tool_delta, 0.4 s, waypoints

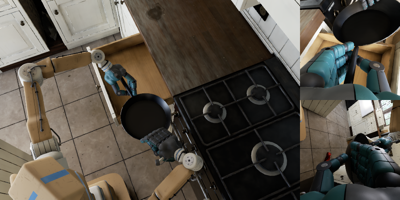R -44 1314 395, -72 45 53, -6 -80 60, 6, tips 0 -19 180, 43 12 183, 14 12 184, -14 12 183, -43 12 183. L -152 1314 678, 62 67 -40, -70 24 -68, 0, tips 0 16 176, 43 2 181, 14 2 182, -14 2 182, -43 2 181. Camera 2164, -3 90 43, 100 4 0

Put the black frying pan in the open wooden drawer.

R498495504500500499494t500507498i500496499m500497499r500496498l500497499 L499504505499503499500t500489496i500505498m500505498r500505498l500505498
